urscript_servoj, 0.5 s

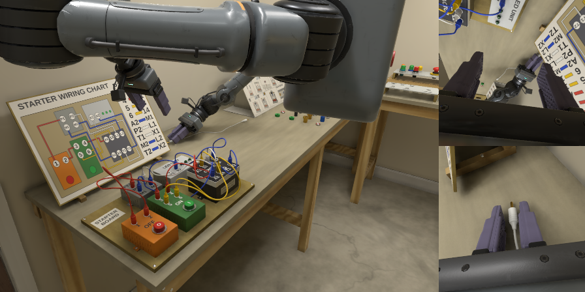R joints 69 45 -118 68 10 32 -110, 605 -217 838, 38 78 -50, 90 -44 0, 22. L joints 97 45 -92 113 -61 15 74, 457 75 1080, 0 -50 -87, 100 1 0, 75. Torso joints 612. Base. Camera -70 725 1353, 40 -81 -43, -89 -45 0
servoj([1.2059, 0.7890, -2.0621, 1.1864, 0.1722, 0.5583, -1.9146]) # right
rq_move(194) # right
servoj([1.6905, 0.7789, -1.6143, 1.9663, -1.0722, 0.2688, 1.2840]) # left
rq_move(51) # left
set_torso([0.612])
set_base([0.000, 0.000, 0.0000])

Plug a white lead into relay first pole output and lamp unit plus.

servoj([1.2034, 0.7873, -2.0612, 1.1833, 0.1731, 0.5592, -1.9148]) # right
rq_move(254) # right
